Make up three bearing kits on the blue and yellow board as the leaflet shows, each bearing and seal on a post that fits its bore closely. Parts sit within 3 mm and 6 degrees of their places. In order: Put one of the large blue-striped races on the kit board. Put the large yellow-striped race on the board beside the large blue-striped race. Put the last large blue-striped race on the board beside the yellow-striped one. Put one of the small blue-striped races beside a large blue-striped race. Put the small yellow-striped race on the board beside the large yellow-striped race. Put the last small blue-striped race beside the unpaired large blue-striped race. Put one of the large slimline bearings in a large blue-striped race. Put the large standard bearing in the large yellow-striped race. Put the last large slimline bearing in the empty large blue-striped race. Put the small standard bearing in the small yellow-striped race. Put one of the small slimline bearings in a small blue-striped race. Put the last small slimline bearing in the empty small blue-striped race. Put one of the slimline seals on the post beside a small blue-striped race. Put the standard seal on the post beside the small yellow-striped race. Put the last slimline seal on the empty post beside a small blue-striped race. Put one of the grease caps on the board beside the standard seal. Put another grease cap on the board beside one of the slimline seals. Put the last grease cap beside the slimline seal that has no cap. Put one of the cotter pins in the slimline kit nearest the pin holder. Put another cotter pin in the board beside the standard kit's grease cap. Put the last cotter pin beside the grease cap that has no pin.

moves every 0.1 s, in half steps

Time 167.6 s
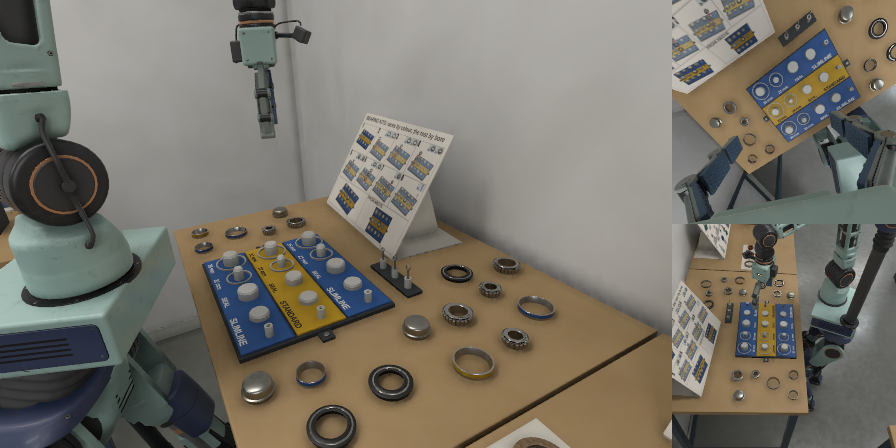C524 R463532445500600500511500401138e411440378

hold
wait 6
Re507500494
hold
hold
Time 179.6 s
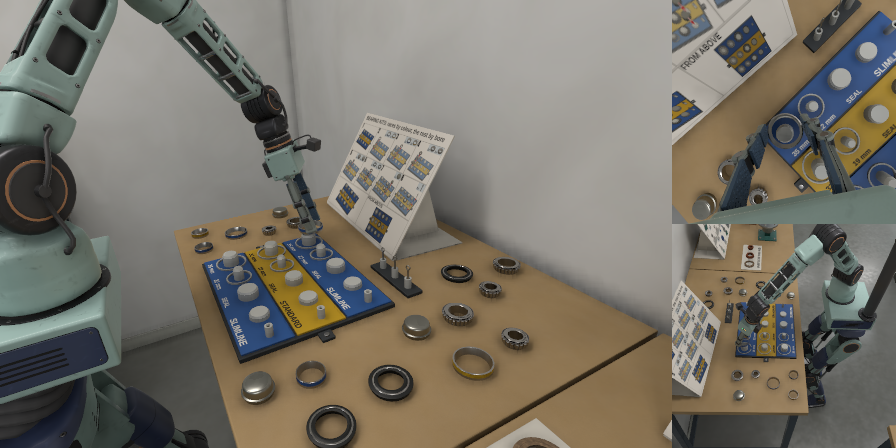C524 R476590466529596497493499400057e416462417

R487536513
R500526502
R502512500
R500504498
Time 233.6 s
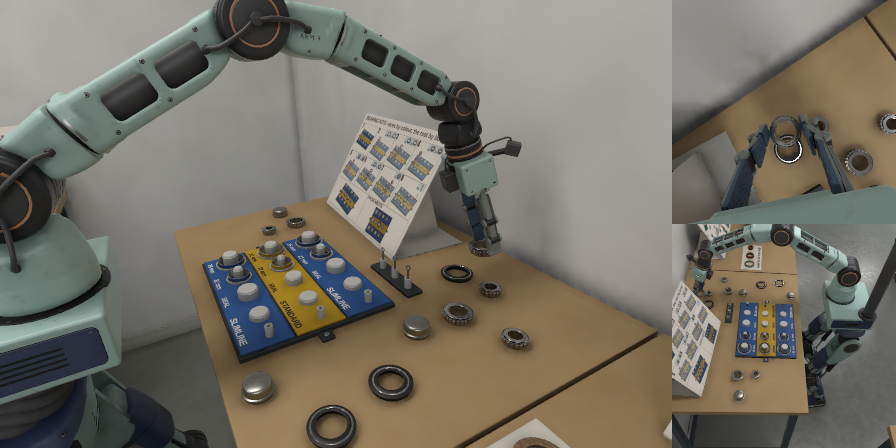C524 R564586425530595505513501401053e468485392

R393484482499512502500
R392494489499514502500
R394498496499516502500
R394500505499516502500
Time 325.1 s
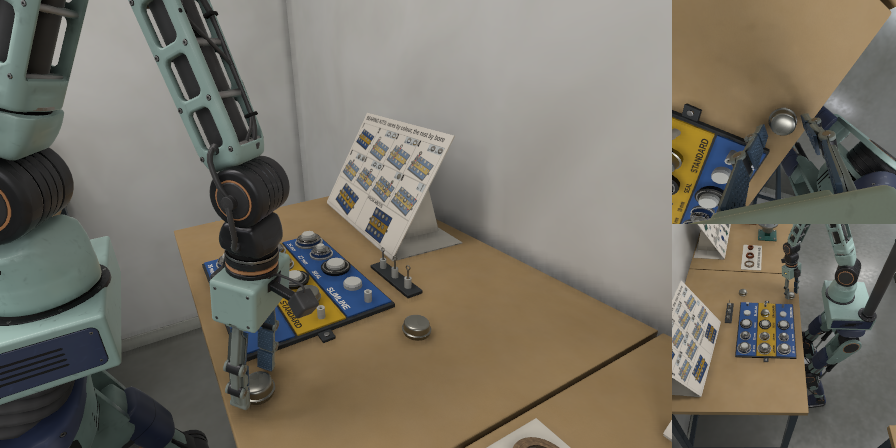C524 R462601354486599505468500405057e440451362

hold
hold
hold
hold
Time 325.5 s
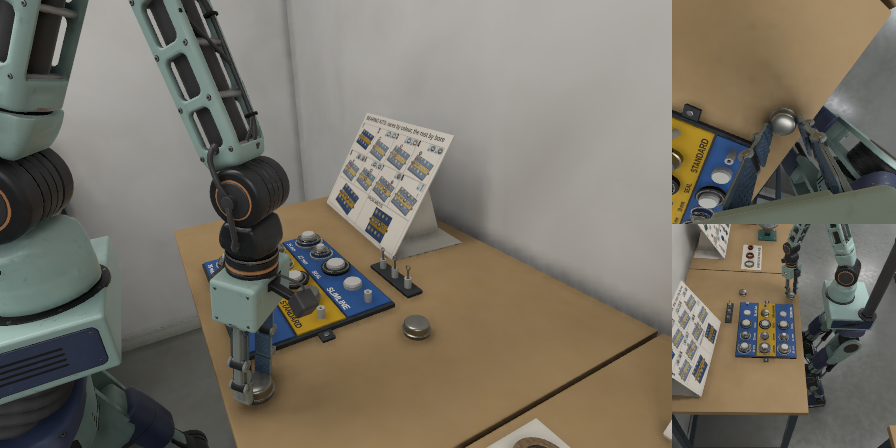C524 R462601354486599505468500405044e440451362

hold
R500500500500500500490
hold
hold
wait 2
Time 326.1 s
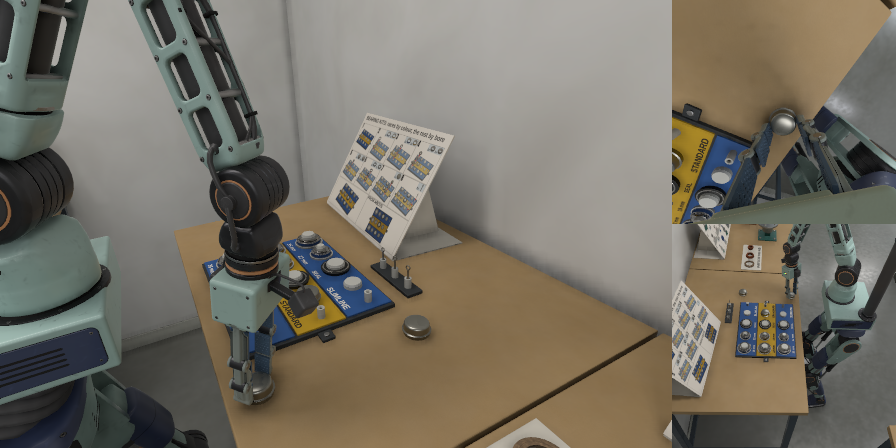C524 R462600354486599505468500405043e439451362

R500478500
R499454506
R494436528
R491432549
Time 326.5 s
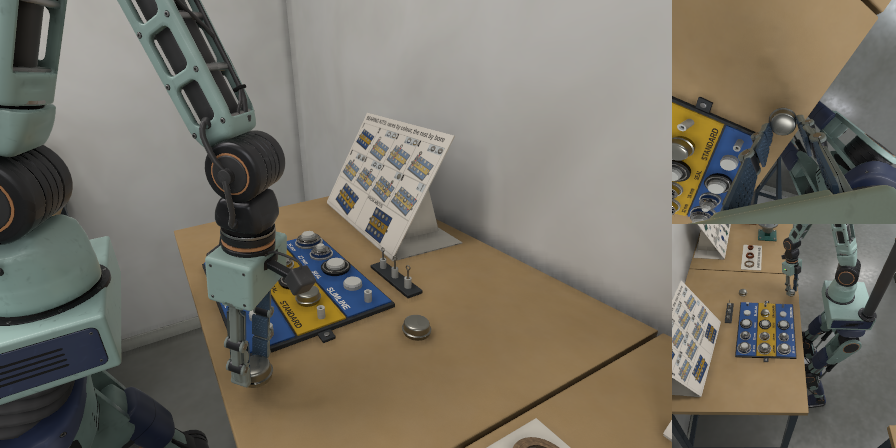C524 R462592357487599505468500405043e430446364

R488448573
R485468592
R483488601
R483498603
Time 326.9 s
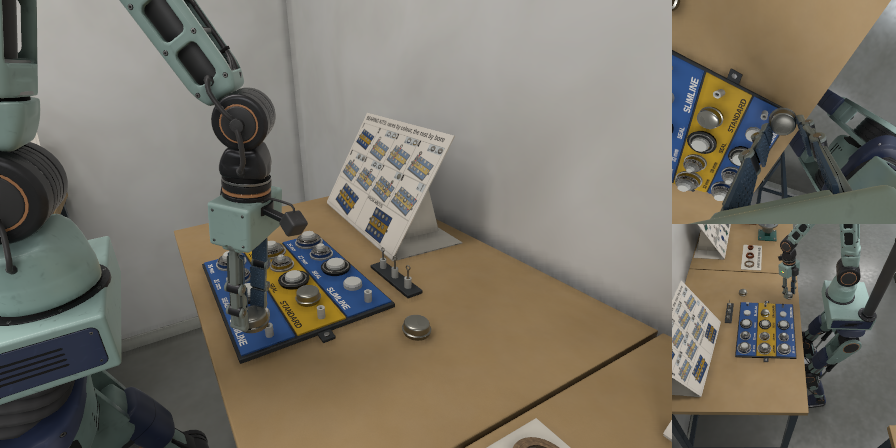C524 R459584375486599503468499405043e419443367

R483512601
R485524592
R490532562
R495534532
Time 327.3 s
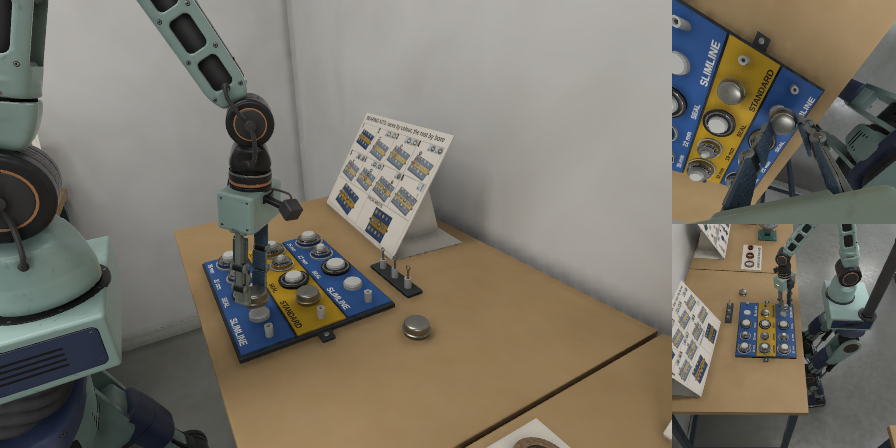C524 R456588393486599503468499405043e422444375

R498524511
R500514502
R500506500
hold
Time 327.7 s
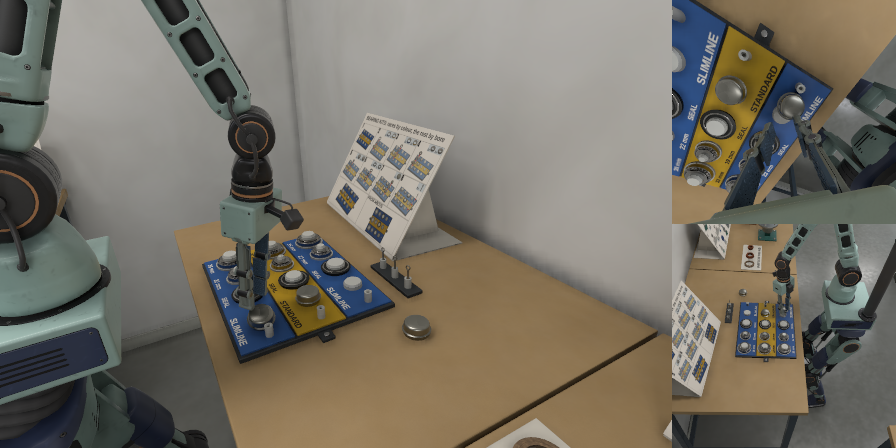C524 R456592395486599504468500405034e426446376

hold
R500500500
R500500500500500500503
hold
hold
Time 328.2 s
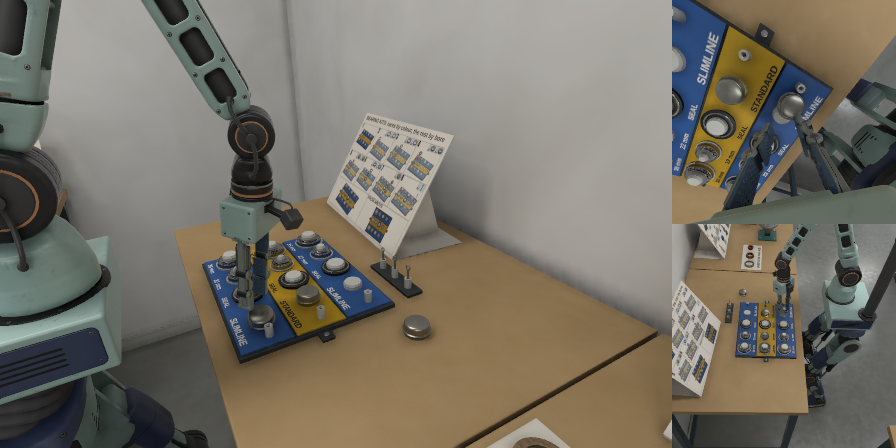C524 R456592395486599504468500405037e426446376

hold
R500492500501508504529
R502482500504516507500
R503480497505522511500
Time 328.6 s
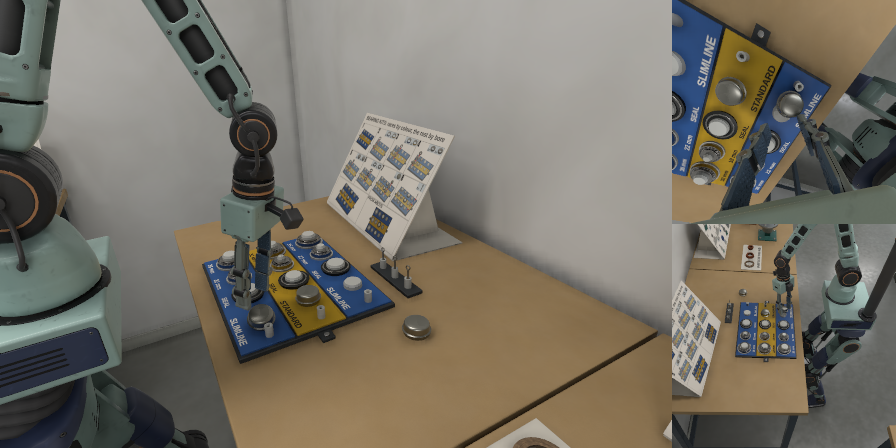C524 R456591395484599506464499407048e425445375

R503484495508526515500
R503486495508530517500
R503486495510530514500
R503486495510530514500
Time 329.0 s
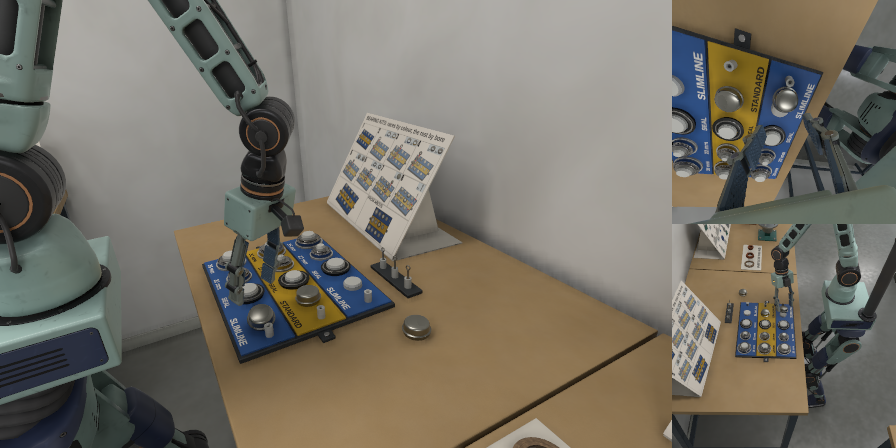C524 R456586394475595517443500418066e427446372

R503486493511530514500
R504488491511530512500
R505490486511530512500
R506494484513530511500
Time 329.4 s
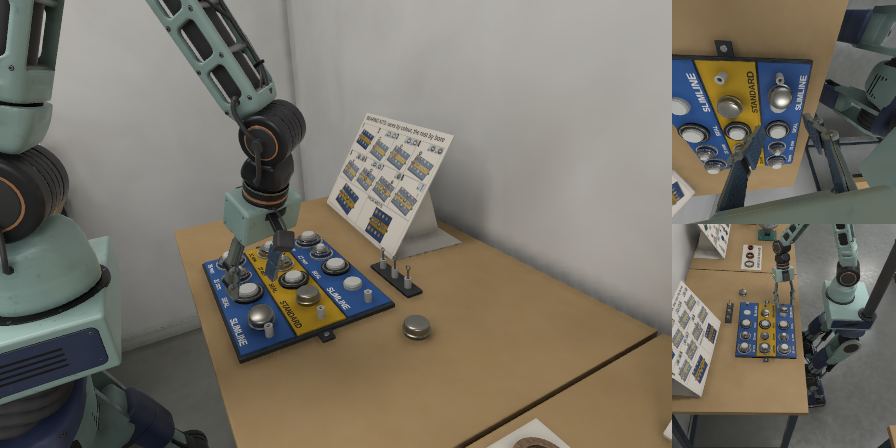C524 R457584392472591531426500433066e429446369

R508498482513526509500
R509504479508518506500
R510510481502508501500
R505512488
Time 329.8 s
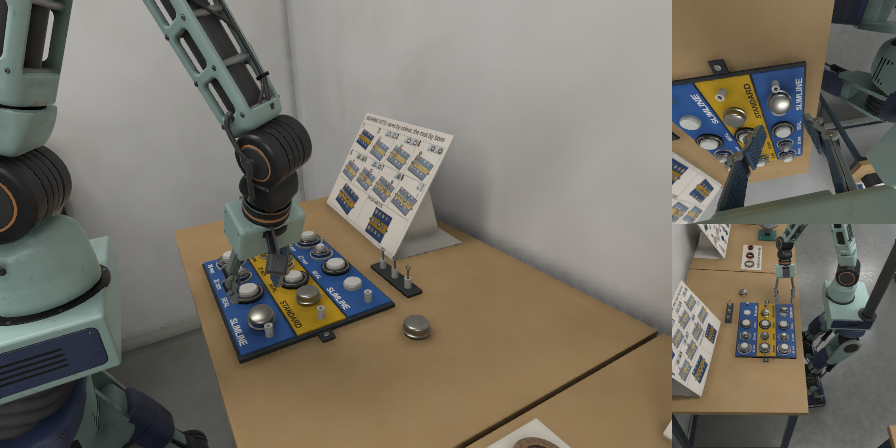C524 R459584388473587540417500444066e434448365

R501510498500500500500
R500506500
hold
hold
hold
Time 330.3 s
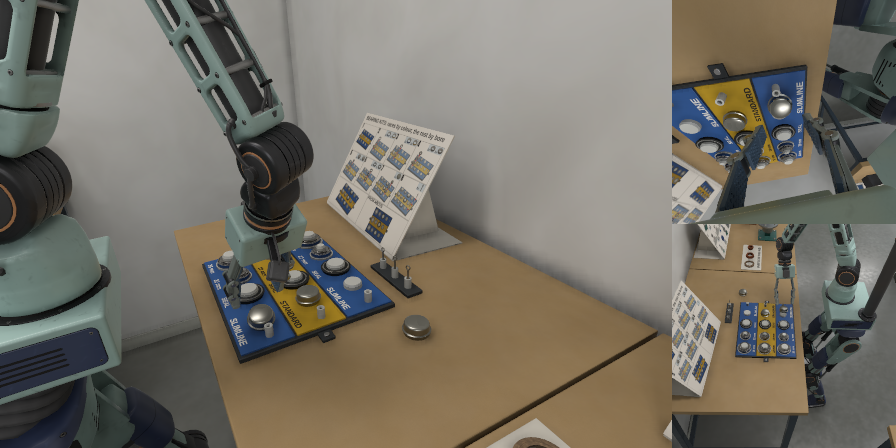C524 R459586387473587540417500444066e435449365

hold
R500512502
R499524502498500499500
R499528502
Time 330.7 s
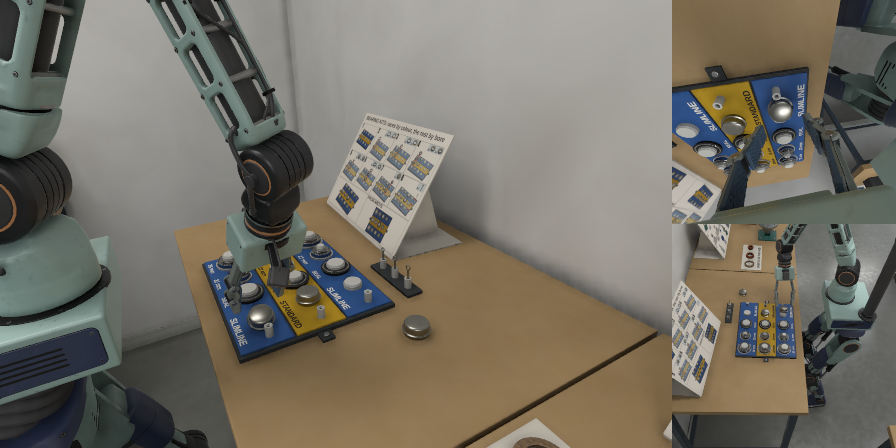C524 R459589388473588540417500444066e437450366

R500528500
R500526498
R502522500
R500516500
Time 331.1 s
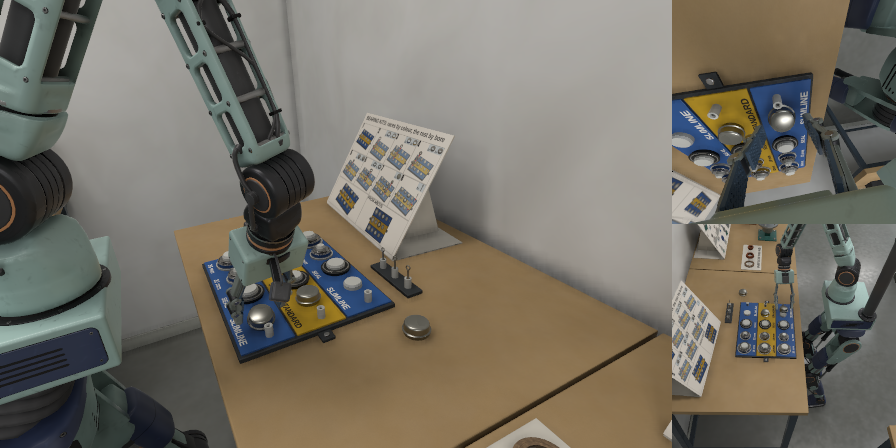C524 R459594387473588540417500444066e442452366

R500510500
hold
hold
R500500500500500500470
hold
